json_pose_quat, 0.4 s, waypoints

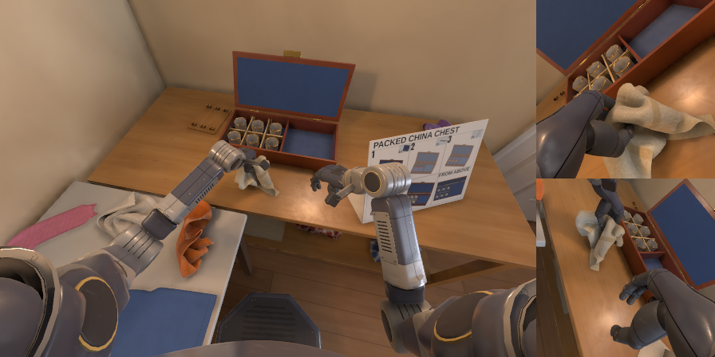R 447 -146 928, 0 0 -100, 85 53 0, 40, tips 15 19 125, 23 74 125, 6 75 125, -10 40 66, -21 39 59. L 576 99 854, 0 0 -100, -98 20 0, 0, tips 24 -54 116, 19 -72 125, 4 -47 126, -12 -52 122, -28 -102 103. Base. Head 3 55. Camera 106 4 1480, 58 3 -82, 5 -100 0
{"right": {"position": [0.447, -0.146, 0.928], "rotation": [0.002, -0.484, -0.875, -0.001], "gripper": 0.040, "thumb": [0.015, 0.019, 0.125], "index": [0.023, 0.074, 0.125], "middle": [0.006, 0.075, 0.125], "ring": [-0.010, 0.040, 0.066], "little": [-0.021, 0.039, 0.059]}, "left": {"position": [0.576, 0.099, 0.854], "rotation": [0.001, -0.632, 0.775, -0.002], "gripper": 0.000, "thumb": [0.024, -0.054, 0.116], "index": [0.019, -0.072, 0.125], "middle": [0.004, -0.047, 0.126], "ring": [-0.012, -0.052, 0.122], "little": [-0.028, -0.102, 0.103]}, "base": [0.000, 0.000, 0.000], "head": [0.053, 0.954]}

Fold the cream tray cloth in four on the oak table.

{"right": {"position": [0.463, -0.128, 0.912], "rotation": [0.001, -0.456, -0.890, -0.001], "thumb": [0.015, 0.019, 0.124], "index": [0.024, 0.075, 0.125], "middle": [0.006, 0.074, 0.125]}, "left": {"position": [0.581, 0.121, 0.823], "rotation": [0.001, -0.632, 0.775, -0.003], "thumb": [0.021, -0.070, 0.106], "index": [0.020, -0.058, 0.122], "middle": [0.005, -0.035, 0.119]}}
